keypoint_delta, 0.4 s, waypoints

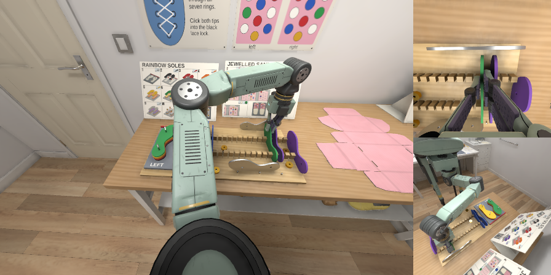R 287 410 474, 0 100 0, 100 0 -6, 6. Base. Head 3 45. Camera 496, 0 71 71, 100 0 0

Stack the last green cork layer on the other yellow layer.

R498407500505500499493500500 B500500500
